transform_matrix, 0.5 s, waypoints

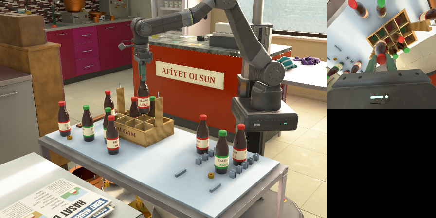R 145 -602 311, 1 0 -100, -96 -27 -1, 27. Base. Camera 1703 -574 724, -94 4 -34, 5 100 -2
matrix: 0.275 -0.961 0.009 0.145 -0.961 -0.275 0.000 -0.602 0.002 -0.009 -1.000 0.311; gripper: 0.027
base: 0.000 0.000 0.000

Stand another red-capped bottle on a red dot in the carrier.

matrix: 0.266 -0.964 0.002 0.106 -0.964 -0.266 -0.004 -0.603 0.004 -0.001 -1.000 0.281; gripper: 0.000
